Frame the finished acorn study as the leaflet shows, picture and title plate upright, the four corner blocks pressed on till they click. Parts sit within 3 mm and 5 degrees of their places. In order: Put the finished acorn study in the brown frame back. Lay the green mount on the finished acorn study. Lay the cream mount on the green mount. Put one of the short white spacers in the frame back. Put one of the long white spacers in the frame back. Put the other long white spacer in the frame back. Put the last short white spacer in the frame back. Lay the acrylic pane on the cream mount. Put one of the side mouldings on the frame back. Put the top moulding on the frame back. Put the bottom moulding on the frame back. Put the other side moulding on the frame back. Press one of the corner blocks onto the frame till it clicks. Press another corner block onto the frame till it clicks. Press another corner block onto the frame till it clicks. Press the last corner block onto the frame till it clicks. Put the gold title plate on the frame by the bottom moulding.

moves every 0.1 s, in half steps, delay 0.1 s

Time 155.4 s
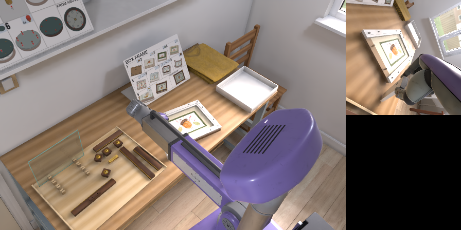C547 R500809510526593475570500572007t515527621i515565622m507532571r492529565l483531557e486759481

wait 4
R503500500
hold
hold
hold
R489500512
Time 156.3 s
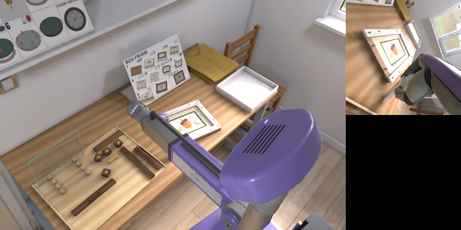C547 R500810510526593475570500572008t515526622i515566623m507532571r492529565l483531557e486759481

R475502526
R460506539503500503500
R454510545503500505500
R455516548505500507500
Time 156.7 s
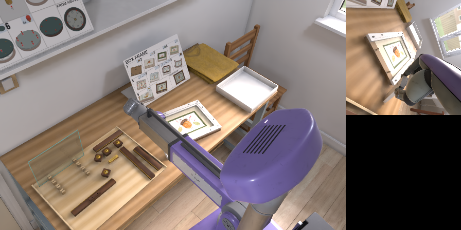C547 R495810514525594476570500572008t515526622i515566623m507532571r492529565l483531557e482760485

R455524548507500507500
R457532545509500508500
R461540540510500509500
R465546536512500513500
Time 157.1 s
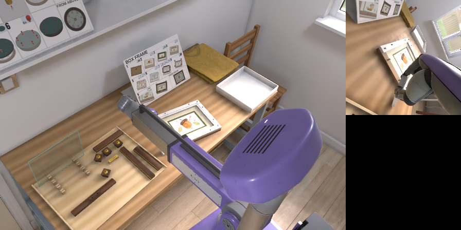C547 R485816524521595479570500571008t515526622i515566623m507532571r492529565l483531557e474764493

R469552532514500515500
R476558527514500515500
R481560521515500516500
R487564515515500516500
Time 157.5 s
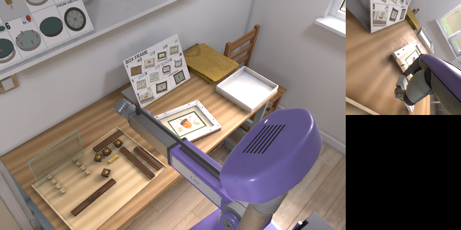C547 R478827531513598487570500571008t515526622i515566623m507532571r492529565l483531557e471773496

R492566509516500515500
R496558504515498513500
R499542501512498511500
R501522499506500508500
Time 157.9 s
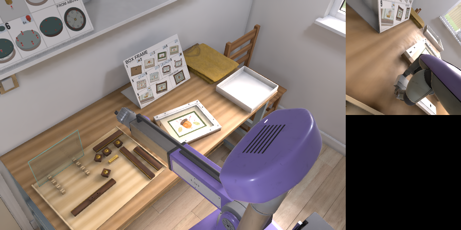C547 R475840534503600497570500571008t515526622i515566623m507532571r492529565l483531557e473784494

hold
R503500500
hold
hold
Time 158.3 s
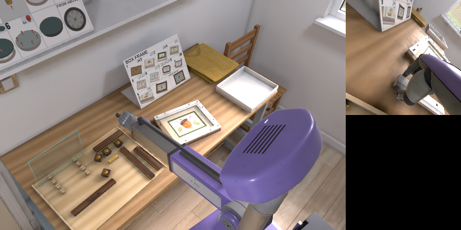C547 R475843534499600500570501571008t515526621i515566623m507532571r492529565l483531557e474786493

Rt501505499i501494499
Rt501500500i500501500r501500500
Rt500499500r500500501
R501500499r499500500
Rt500498500i500500499r499500500
Ri500501500
Rt500493500i500505500m500500501l500500501
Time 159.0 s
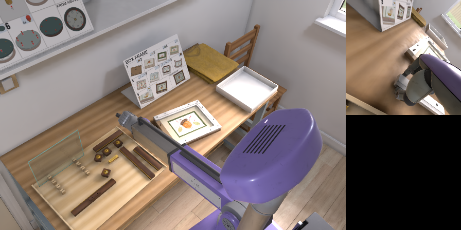C547 R475843534499600500570501571010t515525621i515568623m507532571r492529566l483531557e474786493

Rt500492501i500507501m500501507r500501506l500500506
Rt500491501r500501507l500500505
Rt500493501i500503500m499503511r500501504l500501509
Rt500494501r499501503l499501505
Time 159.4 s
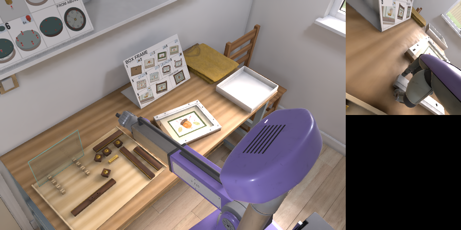C547 R475843534499600500570501571019t515520621i515575623m507533576r492529570l483531562e474786493

Rt500495501m499502507r499501503l499501505
Rm500501504r499501503
Rm500501503r500501503
Rm500501502r500501503l500501502
